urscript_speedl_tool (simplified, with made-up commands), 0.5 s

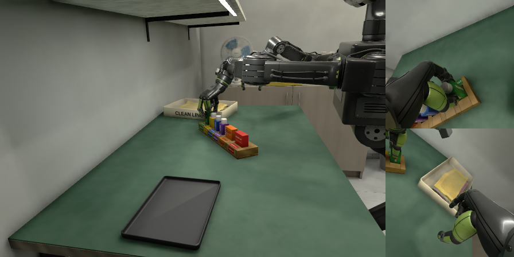R 277 234 1290, -1 100 0, -94 -1 35, 41, tips 15 8 124, 15 85 125, 6 44 75, -10 40 66, -21 39 59. L 53 308 1109, -1 100 -1, 95 1 32, 26, tips 15 -24 124, 23 -64 126, 7 -64 125, -10 -43 56, -22 -42 51. Base. Camera 382, -2 32 95, 100 5 0

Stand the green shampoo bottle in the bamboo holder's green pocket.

right: speedl(in_tool([0.000, 0.000, 0.000, 0.00, 0.00, 0.00]), a=5)
right: rq_move(146)
right: set_thumb([0.000, 0.000, 0.000])
right: set_index([0.000, 0.000, 0.000])
right: set_middle([0.000, 0.000, 0.000])
right: set_ring([0.000, 0.000, 0.000])
right: set_little([0.000, 0.000, 0.000])
left: speedl(in_tool([0.002, 0.000, 0.026, 0.00, 0.00, 0.00]), a=5)
left: rq_move(227)
left: set_thumb([0.000, 0.000, 0.000])
left: set_index([0.000, 0.000, 0.000])
left: set_middle([0.000, 0.000, 0.000])
left: set_ring([0.000, 0.000, 0.000])
left: set_little([0.000, 0.000, 0.000])
set_base([0.000, 0.000, 0.000])
